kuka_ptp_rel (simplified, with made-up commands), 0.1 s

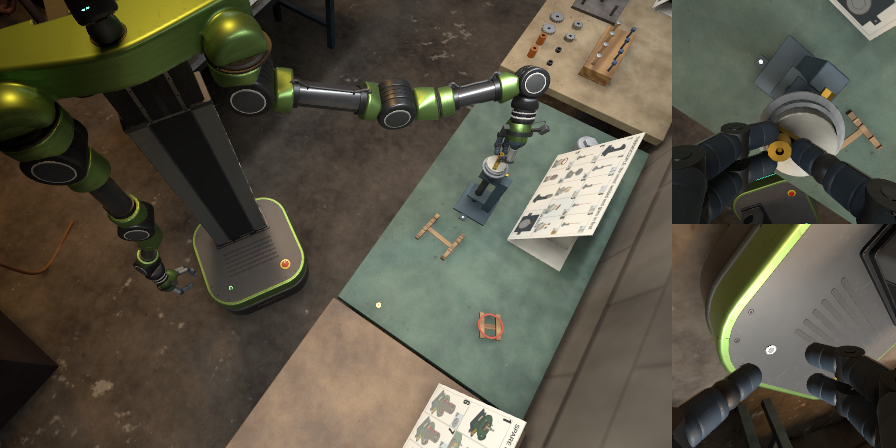R joints 101 -5 30 40 -41 95, 100 -253 403, -4 54 -84, -72 57 40, 29, tips 0 -24 145, 12 23 147, -12 23 146. L joints 71 66 38 42 -105 94, 378 849 1023, 0 0 -100, 89 -45 0, 7, tips 0 13 145, 12 -12 146, -12 -11 146. Torso joints 580. Base. Camera 788 142 2042, -37 15 -92, 41 91 -2

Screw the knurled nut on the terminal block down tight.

R: GRIP(28.9)
L: PTP_REL {A1 -0.01, A2 -2.51, A3 5.05, A4 -0.59, A5 3.04, A6 7.50}
L: GRIP(16.8)
L: SET_thumb({thumb_x 0.0, thumb_y 1.1, thumb_z 0.0})
